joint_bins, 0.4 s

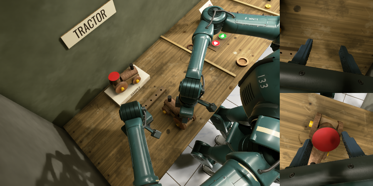R joints 94 -11 -93 94 -86 86 -94, 291 147 112, 0 0 -100, -32 95 0, 65. L joints 109 69 -108 114 -84 87 -151, 403 319 138, 1 0 -100, 26 96 0, 58. Torso joints 347. Base. Camera 203 434 827, 38 -33 -86, -82 -55 -16

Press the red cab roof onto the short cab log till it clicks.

132 129 133 127 132 132 126 162 128 128 128 128 128 128 128 135 128 128 128 128
